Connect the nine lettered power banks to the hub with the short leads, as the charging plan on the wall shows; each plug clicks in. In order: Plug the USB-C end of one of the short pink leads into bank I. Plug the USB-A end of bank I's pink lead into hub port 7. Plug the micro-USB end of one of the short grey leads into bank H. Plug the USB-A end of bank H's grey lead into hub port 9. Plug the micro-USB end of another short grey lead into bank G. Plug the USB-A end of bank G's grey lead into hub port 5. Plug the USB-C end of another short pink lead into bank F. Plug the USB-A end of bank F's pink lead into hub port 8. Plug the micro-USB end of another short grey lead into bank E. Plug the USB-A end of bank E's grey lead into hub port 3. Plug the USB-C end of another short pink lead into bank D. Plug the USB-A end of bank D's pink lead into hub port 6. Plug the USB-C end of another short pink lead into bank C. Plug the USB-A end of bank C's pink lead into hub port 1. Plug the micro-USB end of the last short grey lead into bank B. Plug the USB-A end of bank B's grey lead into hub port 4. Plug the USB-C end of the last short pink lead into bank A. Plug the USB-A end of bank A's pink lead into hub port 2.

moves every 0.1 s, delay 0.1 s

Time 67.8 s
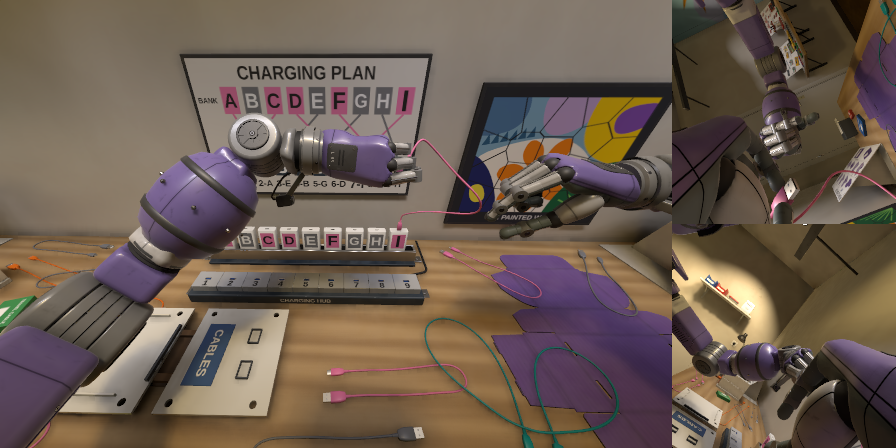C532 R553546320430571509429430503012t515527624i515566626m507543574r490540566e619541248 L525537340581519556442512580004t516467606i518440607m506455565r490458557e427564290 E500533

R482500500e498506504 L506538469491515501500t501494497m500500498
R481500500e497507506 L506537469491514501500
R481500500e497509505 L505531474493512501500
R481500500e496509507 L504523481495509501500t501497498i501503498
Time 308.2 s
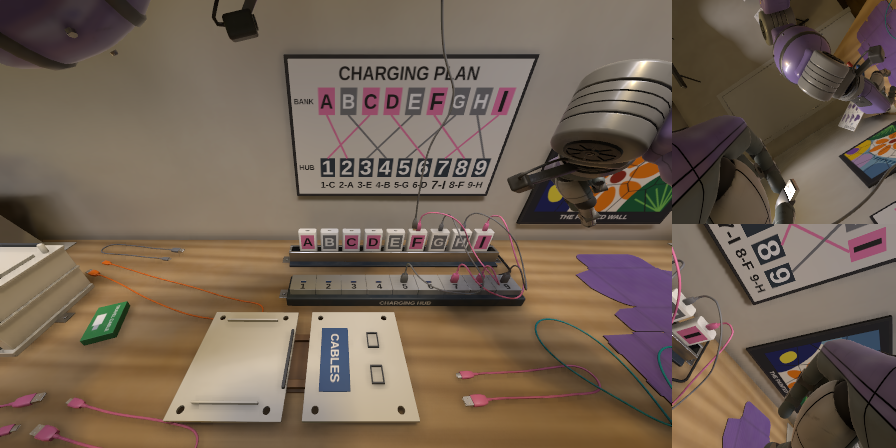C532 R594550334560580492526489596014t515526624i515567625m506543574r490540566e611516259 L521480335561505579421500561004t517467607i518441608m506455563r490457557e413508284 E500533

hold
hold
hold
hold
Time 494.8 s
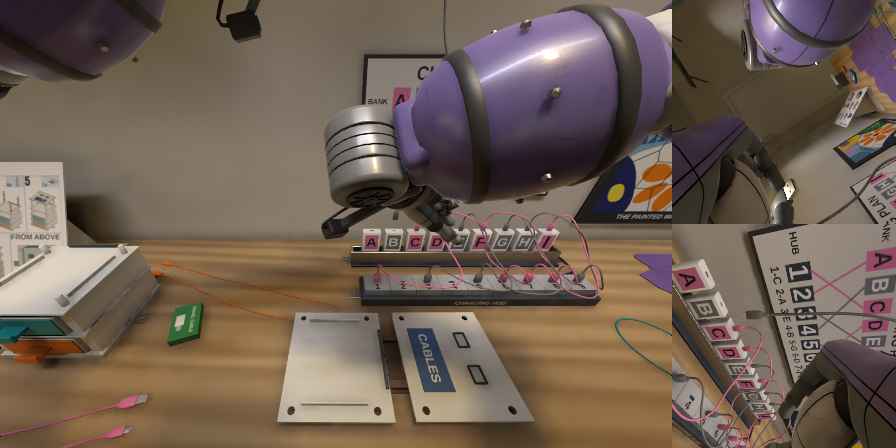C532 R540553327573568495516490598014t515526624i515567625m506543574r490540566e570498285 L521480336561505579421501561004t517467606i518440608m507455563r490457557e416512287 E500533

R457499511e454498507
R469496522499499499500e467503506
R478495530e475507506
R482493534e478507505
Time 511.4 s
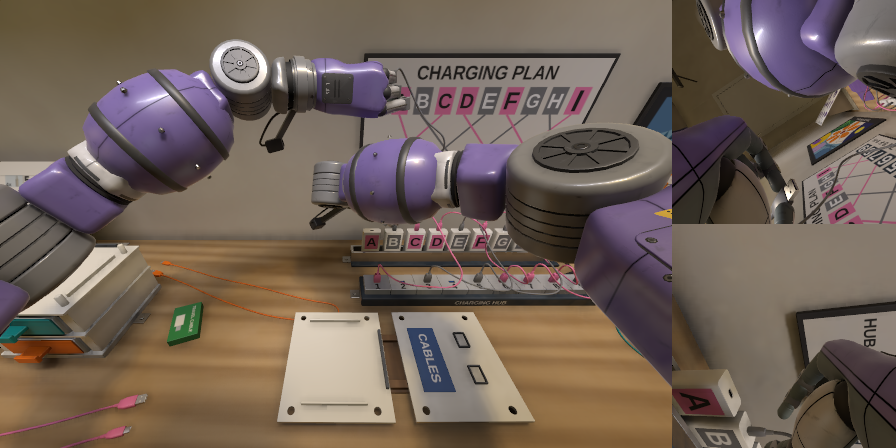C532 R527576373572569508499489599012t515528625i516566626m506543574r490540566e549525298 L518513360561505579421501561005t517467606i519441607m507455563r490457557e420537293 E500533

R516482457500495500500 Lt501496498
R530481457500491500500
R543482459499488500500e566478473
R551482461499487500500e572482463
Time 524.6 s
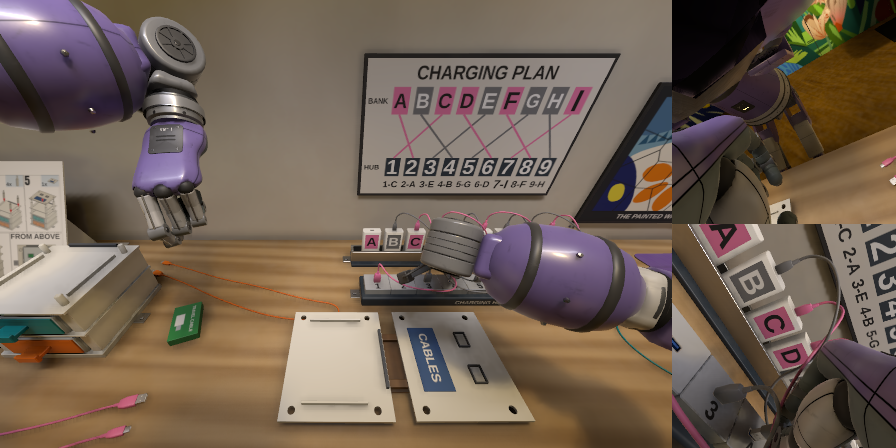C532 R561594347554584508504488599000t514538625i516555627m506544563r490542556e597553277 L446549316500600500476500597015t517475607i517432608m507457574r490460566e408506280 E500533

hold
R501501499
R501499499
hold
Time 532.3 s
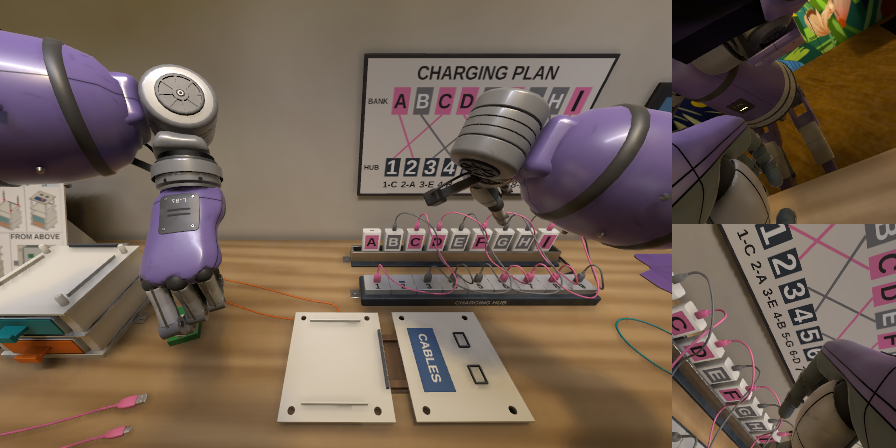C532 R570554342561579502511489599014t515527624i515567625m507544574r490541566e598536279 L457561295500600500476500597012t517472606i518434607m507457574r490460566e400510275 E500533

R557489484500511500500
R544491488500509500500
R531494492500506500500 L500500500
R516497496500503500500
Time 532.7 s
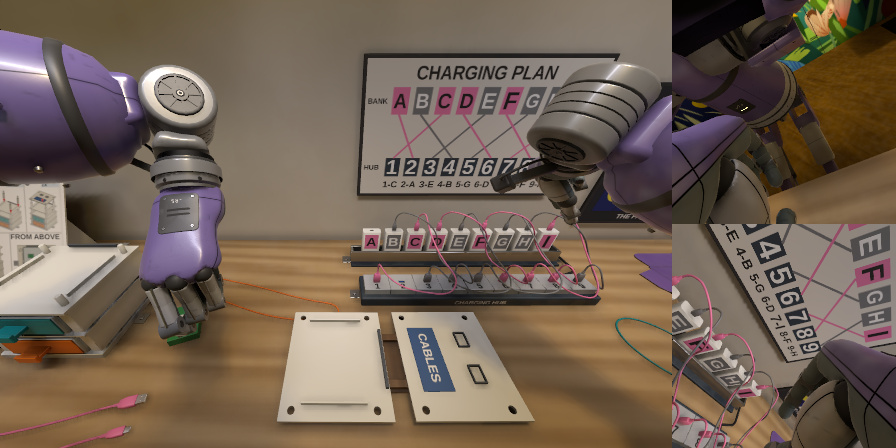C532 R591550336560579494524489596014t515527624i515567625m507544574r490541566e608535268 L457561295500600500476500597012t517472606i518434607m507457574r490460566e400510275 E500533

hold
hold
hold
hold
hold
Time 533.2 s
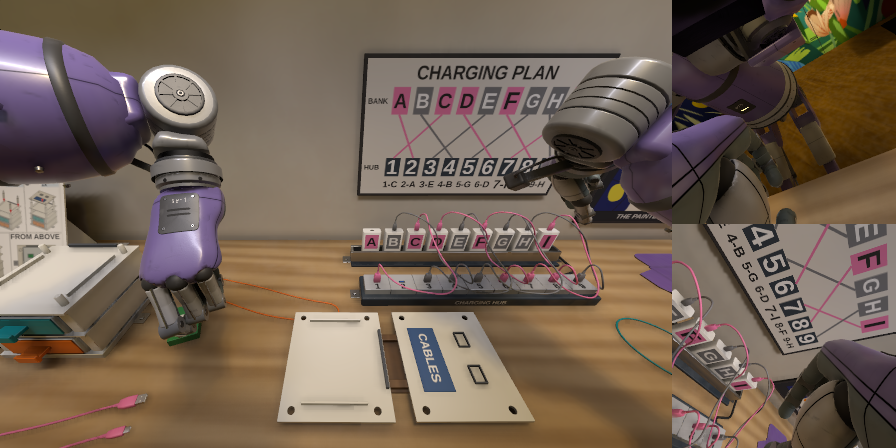C532 R593549335560580493526489596014t515527624i515567625m507544574r490541566e610535266 L457561295500600500476500597012t517472606i518434607m507457574r490460566e400510275 E500533

B500504500
B500511500
B499519500
B499525500
B499530500
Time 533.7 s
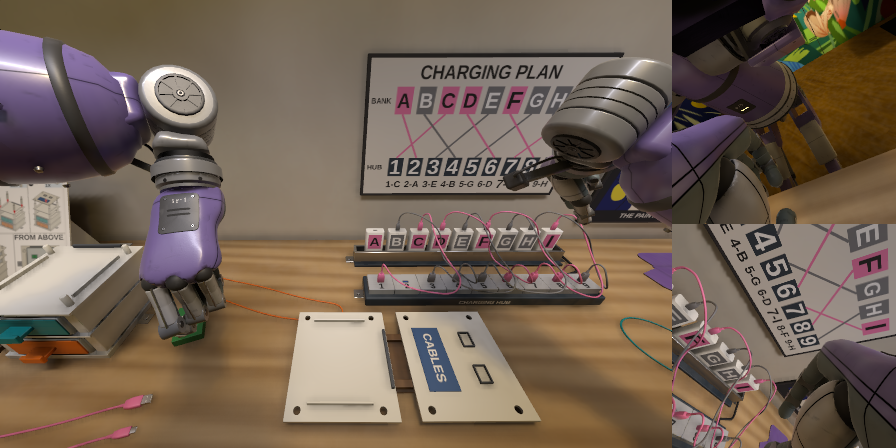C532 R593549335560580493526490596014t515527624i515567625m507544574r490541566e608535266 L457561295500600500476500597012t517472606i518434607m507457574r490460566e398510275 E500533

B499534499
B499535499
B499534500
B499531500
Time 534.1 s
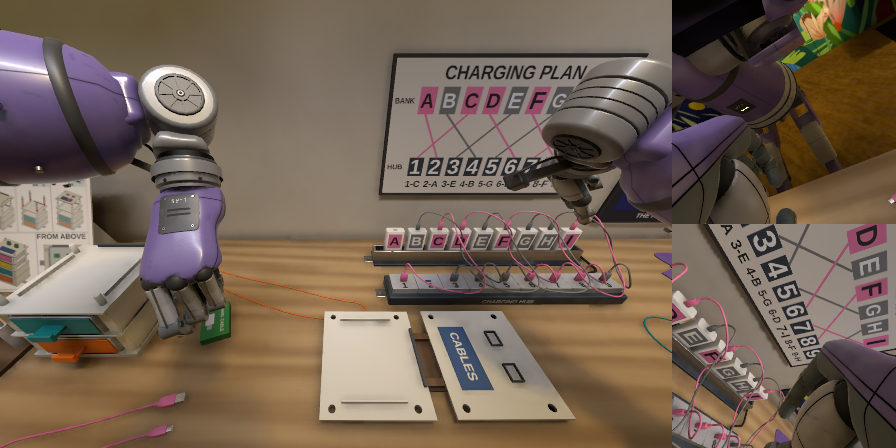C532 R593549335560579493526489596014t515527624i515567625m507544574r490541566e610535266 L457561295500600500476500597012t517472606i518434607m507457574r490460566e400510275 E500533

B500527500
B500521500
B500514500
hold
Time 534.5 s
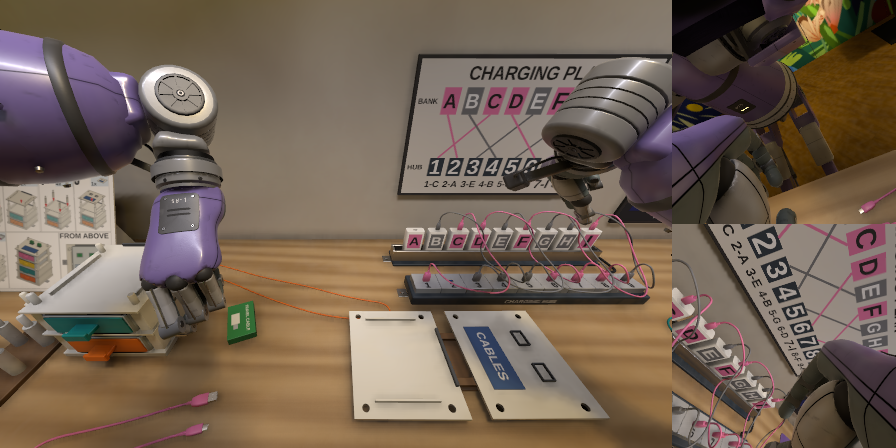C532 R593549335560579493526489596014t515527624i515567625m507544574r490541566e610535266 L457561295500600500476500597012t517472606i518434607m507457574r490460566e400510275 E500533

hold
hold
hold
hold
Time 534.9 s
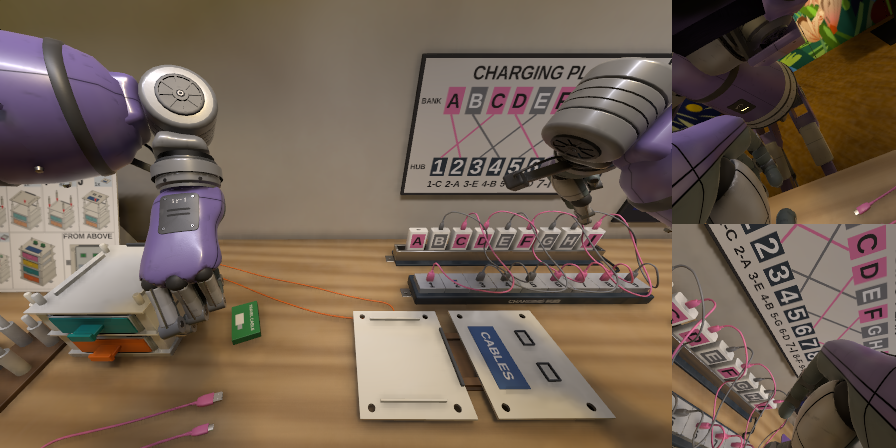C532 R593549335560579493526489596014t515527624i515567625m507544574r490541566e610535266 L457561295500600500476500597012t517472606i518434607m507457574r490460566e400510275 E500533

hold
hold
hold
L500510500499500503500
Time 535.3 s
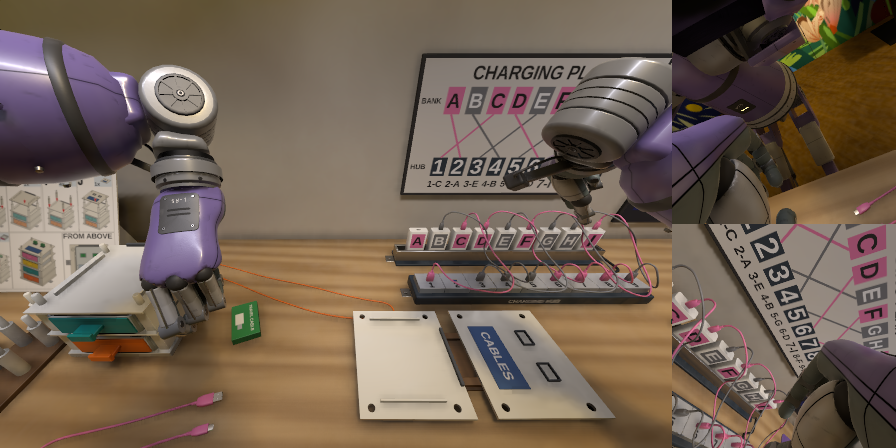C532 R593549335560579493526489596014t515527624i515567625m507544574r490541566e610535266 L457561295500600500476500597012t517472606i518434607m507457574r490460566e400510275 E500533

L501523500499500506500
L503540500498500510500e513510515
L503551501497500513500e519513520
L503555501497500514500e522517522
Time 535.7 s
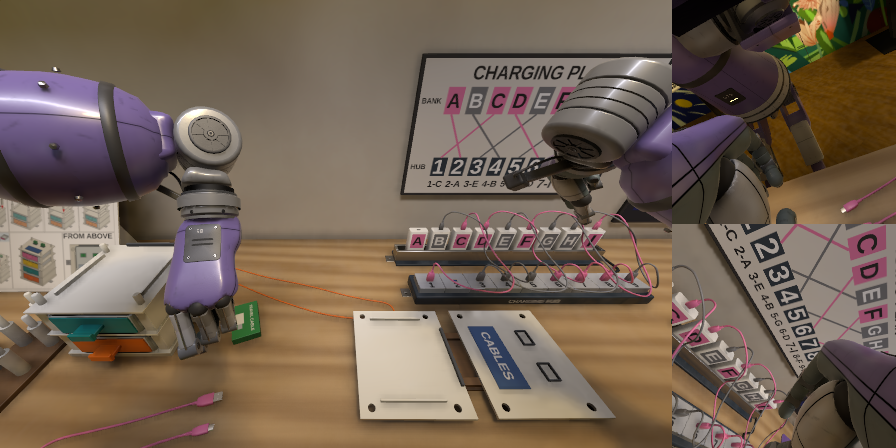C532 R593549335560579493526489596014t515527624i515567625m507544574r490541566e610535266 L458572295490599497476500597012t517472606i518434607m507457574r490460566e402512278 E500533

L502554500497500512500e522520521
L501549499498500508500e516522516
L500541500e509519510
L500531500
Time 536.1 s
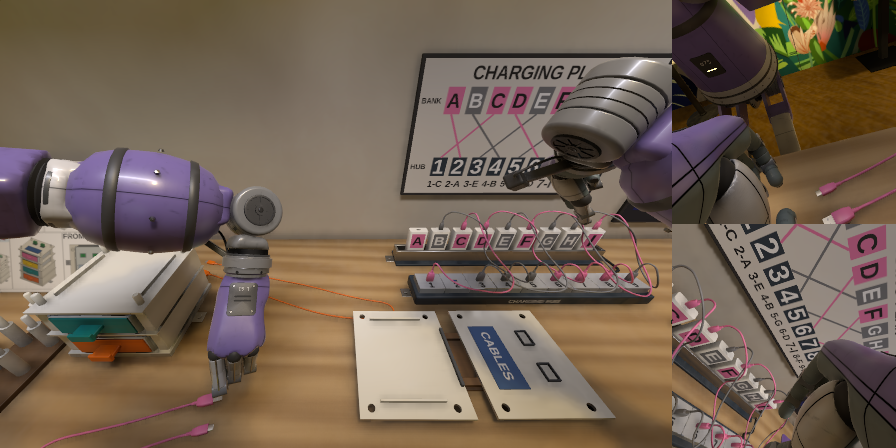C532 R593549335560579493526489596014t515527624i515567625m507544574r490541566e610535266 L458591295476597493476501597012t517472606i518434607m507457574r490460566e411520286 E500533

L500520500
L500510500
L500503500
hold
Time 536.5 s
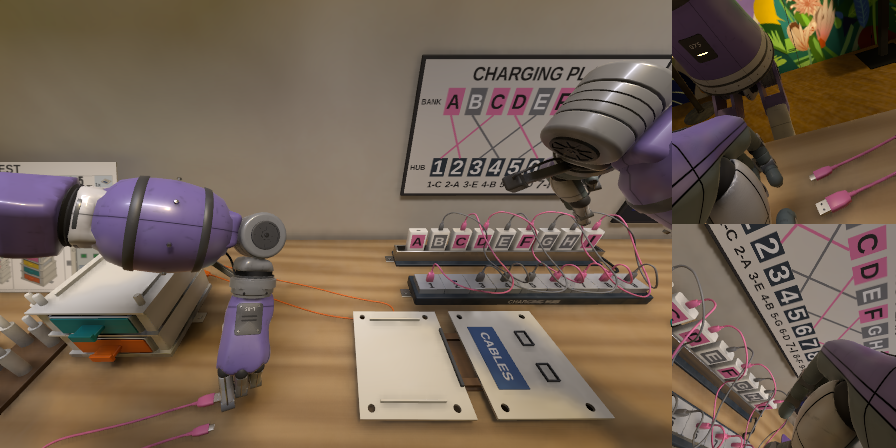C532 R593550335560579493526489596014t515527624i515567625m507544574r490541566e610535266 L458602295475597494476500597012t517472606i518434607m507457574r490460566e412526288 E500533

hold
L496503499
L490508497
L482514494500499501500
L479518492
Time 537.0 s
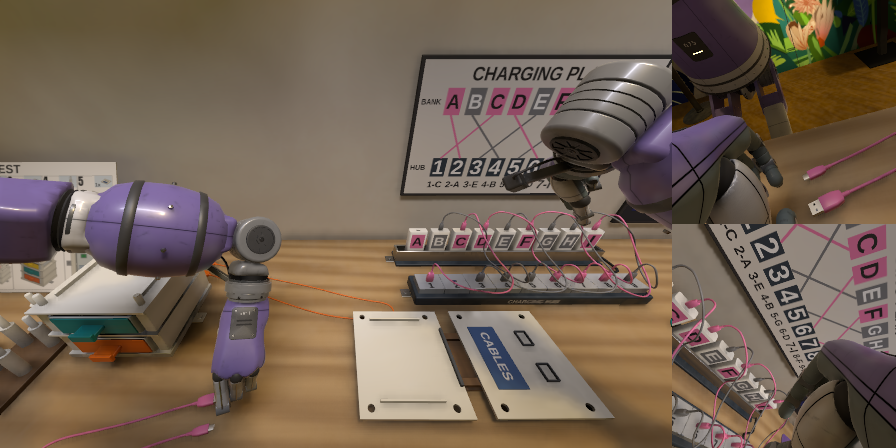C532 R593550335560579493526489596014t515527624i515567625m507544574r490541566e610535266 L455604295475597494476500597012t517472606i518434607m507457574r490460566e411526288 E500533

L481520493e487507493
L487518496e494507497
L493514498e499505500
L498509499
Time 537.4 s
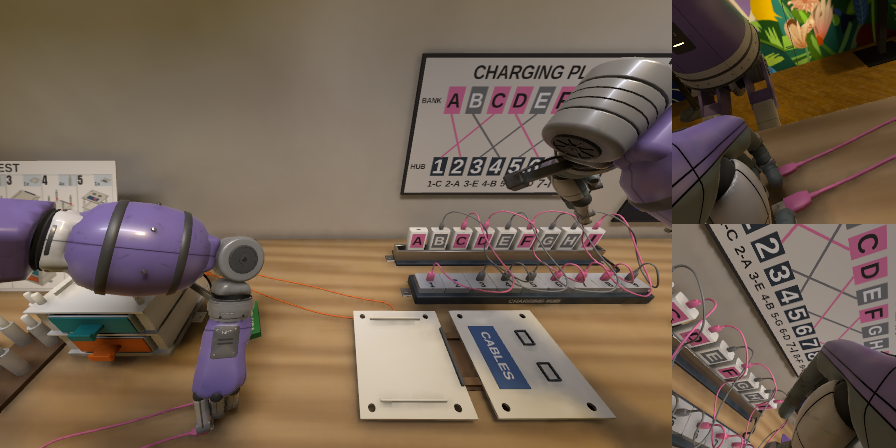C532 R593549335560579493526489596014t515527624i515567625m507544574r490541566e610535266 L448611292475597494475500597012t517472606i518434607m507457574r490460566e406529285 E500533

hold
hold
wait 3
L501501500
hold
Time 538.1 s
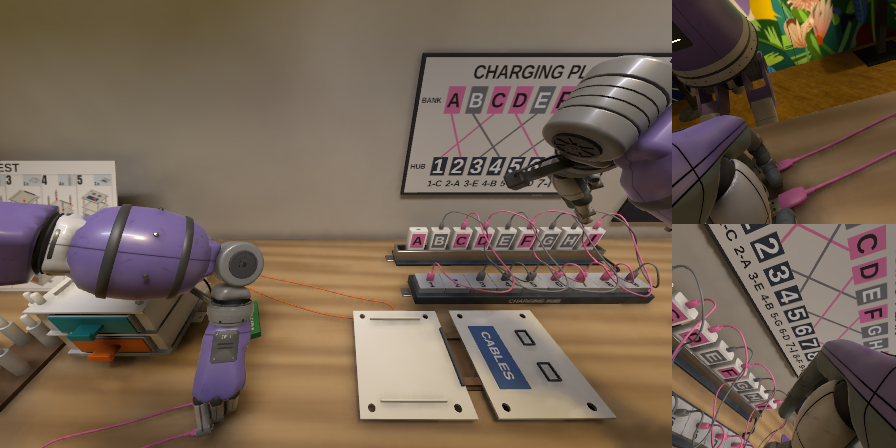C532 R593549335560579493526489596014t515527624i515567625m507544574r490541566e610535266 L448612292474596494475500597012t517472606i518434607m507457574r490460566e406530285 E500533

hold
hold
L499503500500500499500t500499500
L499505500500501499500t500497499i500502499
Lt501494498i501505498m500500497r500500497
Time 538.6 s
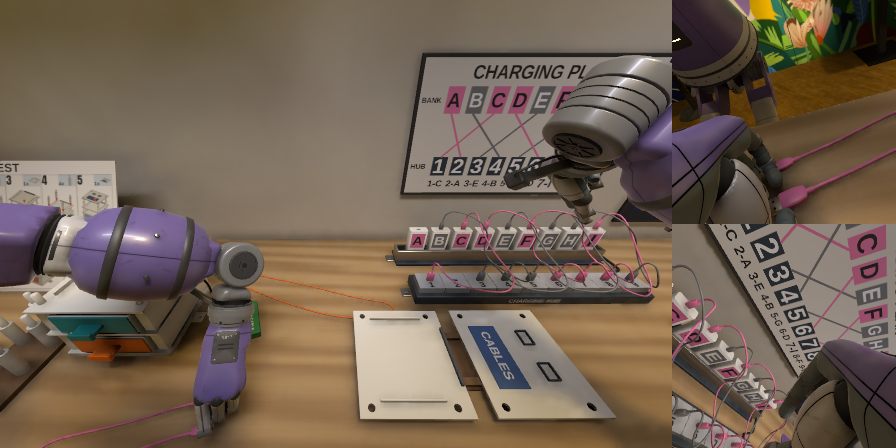C532 R593549335560579493526489596014t515527624i515567625m507544574r490541566e610535266 L448613292475597493475500597012t517472606i518434607m507457574r490460566e406530285 E500533

L499504500t501492497i501508498
Lt501493497m500500497r500500497
L498504501t500495499i501507499m500500497r500500497
Lt500496499m500500497
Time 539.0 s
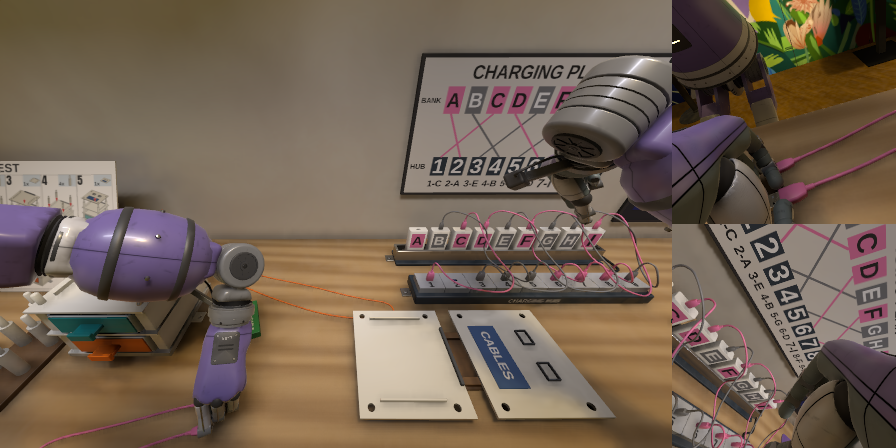C532 R593549335560579493526489596014t515527624i515567625m507544574r490541566e610535266 L448613292476597493476501597004t518466604i518438605m507457570r490460563e406530286 E500533

Lt500496499i501507499m500500497r500500497
Lt500495498i501508498m500500497r500500497
L498504501m500500497
L498502501t501494498m500500497r500499497
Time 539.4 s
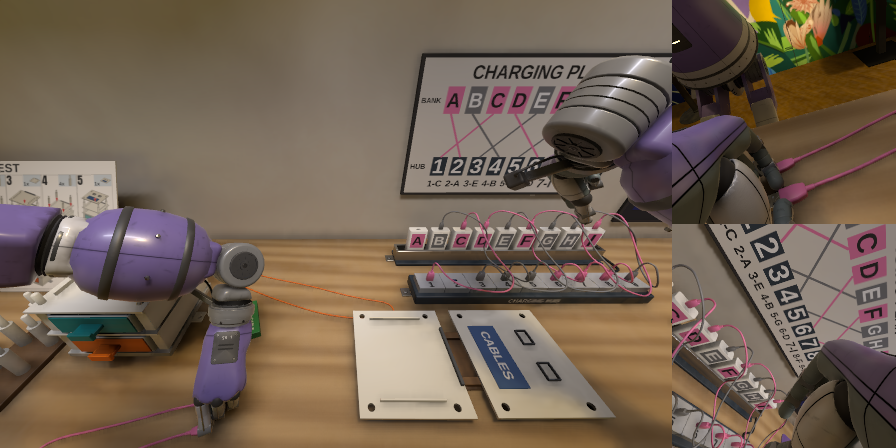C532 R593549335560579493526489596014t515527624i515567625m507544574r490541566e610535266 L448613292476597493476501597003t518465604i518438606m507457567r490460559e406530286 E500533

L498500501i502509497m500500497
L501499502m500499498
L505498503t501493497r500499499
L510498504
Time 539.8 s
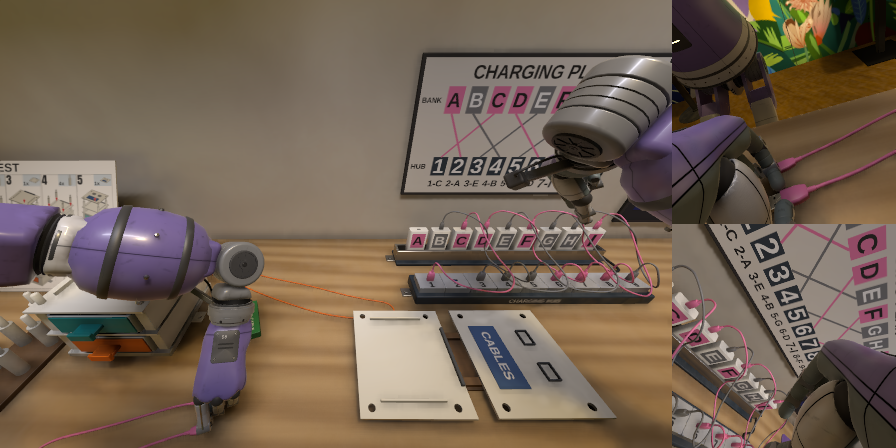C532 R593549335560579493526489596014t515527624i515567625m507544574r490541566e610535266 L449612292475597494476500597003t518466605i519439607m507456563r490459557e406530285 E500533

L514498505
L514500505
L512502504
L507503502
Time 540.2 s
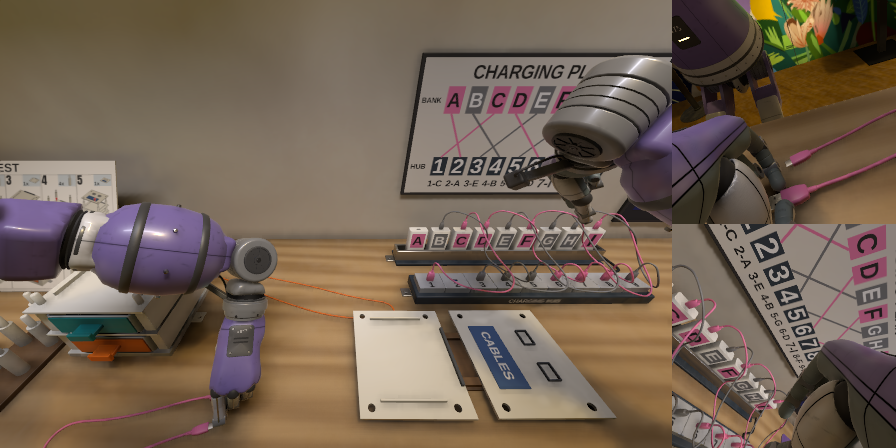C532 R593549335560579493526489596014t515527624i515567625m507544574r490541566e610535266 L454612294475597494476500597003t518466606i519439607m507456563r490458556e410531288 E500533

L502503501t500494497i500506497r500499500
Lt500498499i500502499
L500502500t500501500i500499500r500501500
Lt500502500r500501500
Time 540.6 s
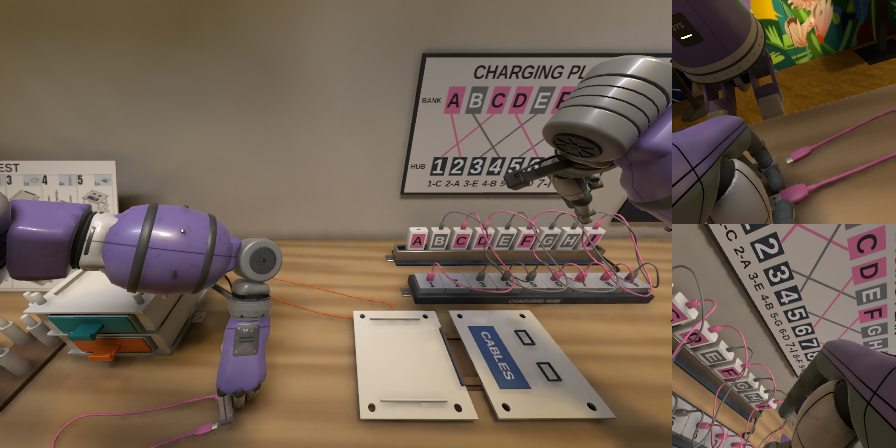C532 R593549335560579493526489596014t515527624i515567625m507544574r490541566e610535266 L455612295475597494476500597003t518466605i518439607m507456563r490457556e411531289 E500533

Lt500503501i500498500
Lt500504502i500497500
Lt500503500i500496500
Lt499503500m500501504r500501503
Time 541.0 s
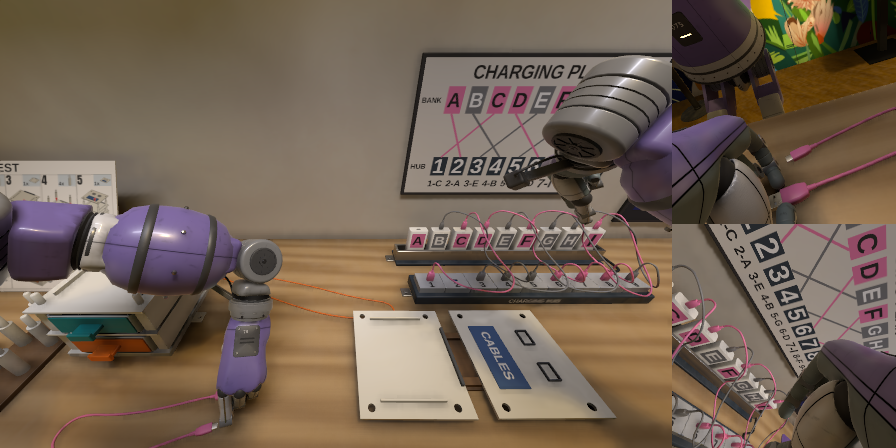C532 R593549335560579493526489596014t515527624i515567625m507544574r490541566e610535266 L455613294475597494476500597008t518469606i519436607m507456563r490458556e411532289 E500533

Li499499501m500500506r500501505
Lt499502501i499500501m500500506r500502506
Lm500500506r500501506
L500500500501500497500m500500505r500500505
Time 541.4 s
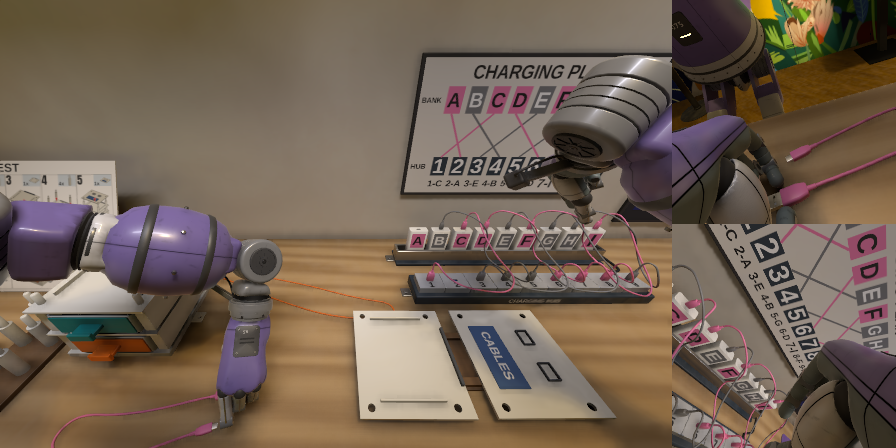C532 R593549335560579493526489596014t515527624i515567625m507544574r490541566e610535266 L455613294475597494476500597011t518471606i518434608m507456569r490460561e411532289 E500533

L500499500502500493500e490497494
L499498500503500487500m500500502
L499498500504500484500r500500501
L499499500503500485500
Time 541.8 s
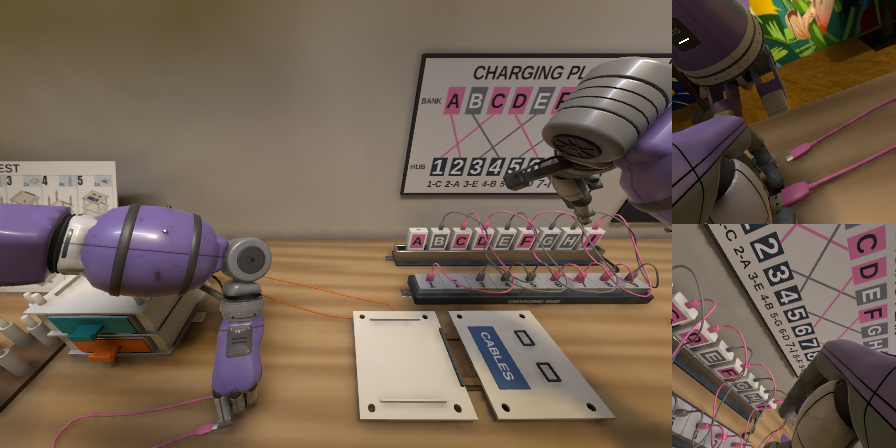C532 R593549335560579493526489596014t515527624i515567625m507544574r490541566e610535266 L455613295488599497476500597012t517472607i518434608m507456574r490460565e408531286 E500533

L500499500502500489500
L500499500
L500499500501500498500
hold
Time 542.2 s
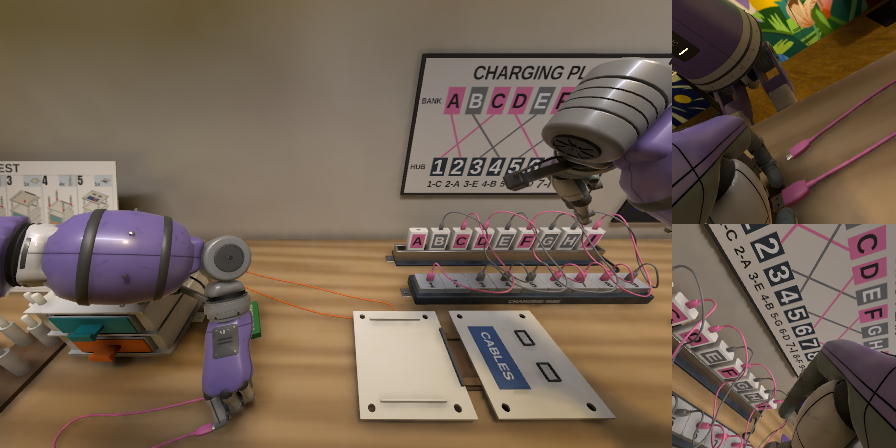C532 R593549335560579493526489596014t515527624i515567625m507544574r490541566e610535266 L456612295500600500476500597012t517472607i518434608m507456574r490460566e401533282 E500533

hold
L499505499500504500500t500497500i500502500
L498508498499507501500t500497499i500503499
L498507498499505501500t500498500i500502500
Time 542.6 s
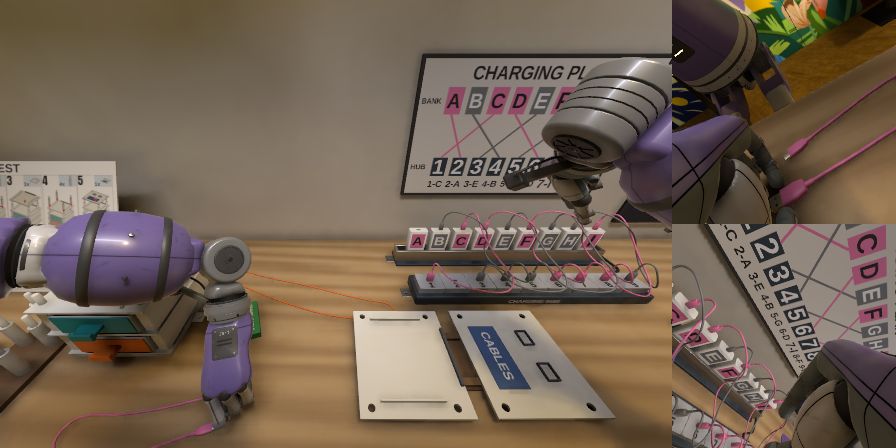C532 R593549335560579493526489596014t515527624i515567625m507544574r490541566e610535266 L456613294501600500480500598010t517471607i518436607m507456574r490460566e401533282 E500533

Lt500496500i500504501
L499504499500501500500
Li500504501
Li500504501
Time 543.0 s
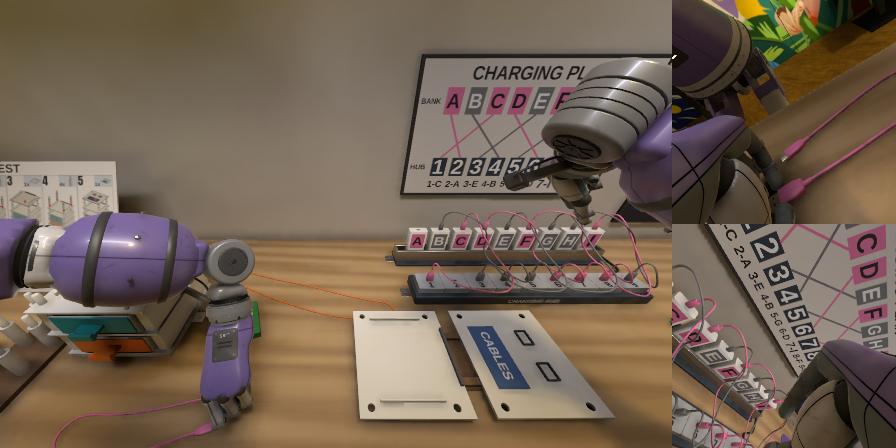C532 R593549335560579493526489596014t515527624i515567625m507544574r490541566e610535266 L455614294500600500483501598005t517467606i518439607m507456574r490460566e402534283 E500533

Lt500500499i500502499
Lt501496498i501505498m500500497r500500497
Lt501493496i501507496
Lm500500497r500500497
Lt501493497i501508497m500500497r500500497
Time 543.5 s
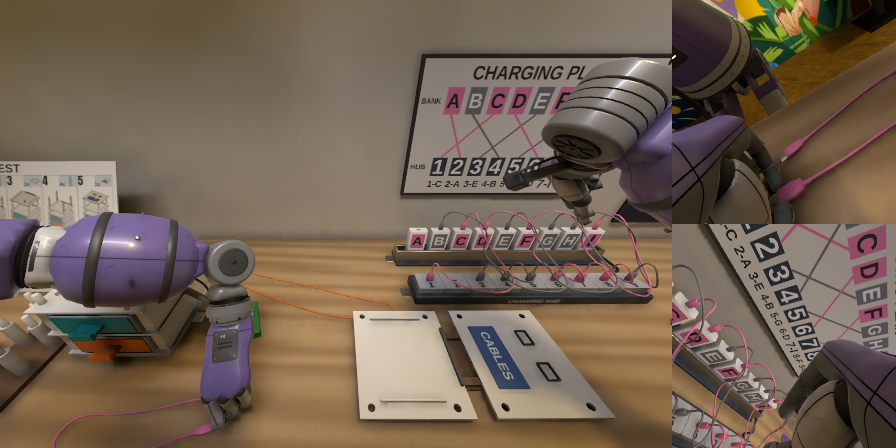C532 R593549335560579493526489596014t515527624i515567625m507544574r490541566e610535266 L455614294500600499483501599004t517467605i518440606m507456572r490460565e402534283 E500533

Li501508498m500500497r500500497
Lm500500497
Lt501493497m500500497r500500497
L499501500e500497500
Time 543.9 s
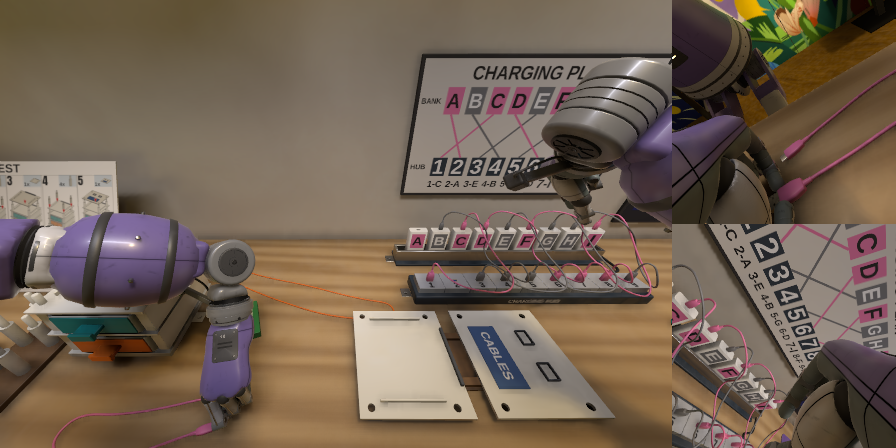C532 R593549335560579493526489596014t515527624i515567625m507544574r490541566e610535266 L455614294500600499483501599003t518466605i518440606m507456568r490460560e402534283 E500533

L499496500m500500497r500499497e499494499
L499486500t501492497i502509497m500500497e497490497
L500474501e495486495
L501459501500498501500m500499498r500499499e494480494
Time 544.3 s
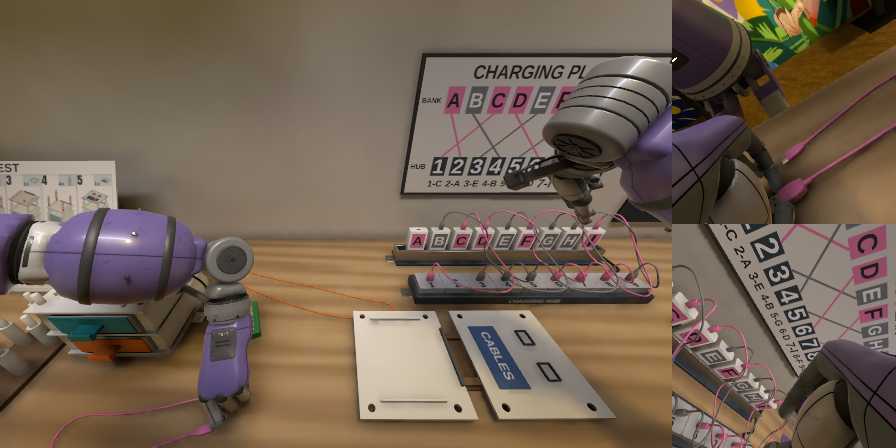C532 R593549335560579493526489596014t515527624i515567625m507544574r490541566e610535265 L455611294500600500483500599003t518466606i518440607m507456565r490459557e401532282 E500533

L503450501500495502500e495475492
L506445504499488504500e498473493
L510448506497481506500i501508495r499499499e502477496
L513450509496475508500e504478497
